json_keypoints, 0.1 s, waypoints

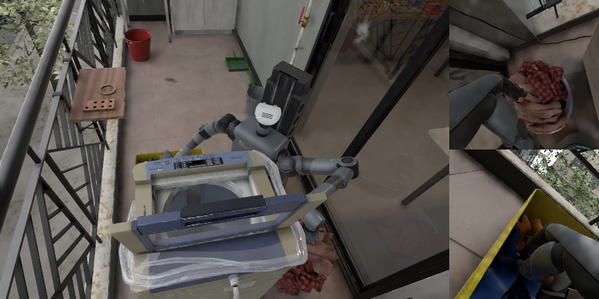R 383 -617 28, 0 0 -100, 76 -65 0, 10, tips 25 44 122, 26 72 129, 6 69 122, -15 70 122. L 325 450 574, -28 -51 -81, -2 -84 54, 90, tips 17 8 123, 28 -97 126, 6 -101 125, -17 -101 121. Base. Camera 999 416 1770, -52 -36 -77, -65 76 9
{"right": {"points": [382.7, -617.7, 148.5, 371.9, -607.9, 28.4, 394.5, -627.1, 28.5], "thumb": [25.1, 44.2, 122.0], "index": [25.7, 71.6, 128.6], "middle": [5.6, 69.0, 121.7], "ring": [-14.6, 69.7, 122.2]}, "left": {"points": [358.0, 511.3, 671.9, 323.6, 403.5, 603.8, 325.7, 496.5, 544.7], "thumb": [16.7, 7.8, 123.4], "index": [28.1, -96.8, 126.3], "middle": [5.6, -101.2, 124.8], "ring": [-17.4, -100.8, 121.0]}, "base": [0.0, 0.0, 0.000]}

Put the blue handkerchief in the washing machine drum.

{"right": {"points": [382.1, -618.0, 200.3, 374.8, -611.1, 80.3, 390.0, -624.0, 80.3], "thumb": [25.1, 49.2, 120.2], "index": [24.7, 63.1, 127.6], "middle": [5.6, 59.6, 119.6], "ring": [-13.2, 57.0, 118.4]}, "left": {"points": [358.0, 511.4, 671.8, 324.4, 402.9, 604.1, 325.1, 496.8, 544.6], "thumb": [16.8, 7.9, 123.7], "index": [28.7, -100.9, 124.5], "middle": [5.6, -100.8, 125.0], "ring": [-17.6, -100.6, 120.9]}, "base": [0.0, 0.0, -0.001]}
